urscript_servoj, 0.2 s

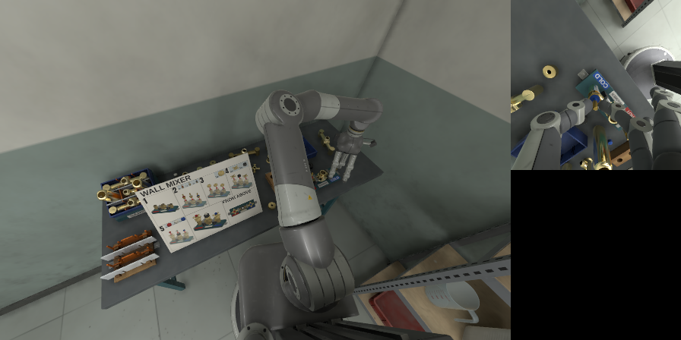R joints -12 63 -73 96 35 88 103, 520 -319 126, -5 3 -100, -91 42 6, 10, tips 0 -18 175, 30 101 174, 0 15 178, -30 99 175. Torso joints 809. Camera 13 147 819, 59 -8 -80, -13 -99 0
servoj([-0.2031, 1.1039, -1.2698, 1.6825, 0.6184, 1.5340, 1.8032])
rq_move(239)
set_thumb([0.000, -0.018, 0.175])
set_index([0.030, 0.101, 0.174])
set_middle([0.000, 0.015, 0.178])
set_ring([-0.030, 0.099, 0.175])
set_torso([0.809])

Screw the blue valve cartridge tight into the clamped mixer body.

servoj([-0.2018, 1.1006, -1.2659, 1.6824, 0.6160, 1.5291, 1.7899])
rq_move(237)
set_thumb([0.000, -0.019, 0.175])
set_middle([0.000, 0.016, 0.178])
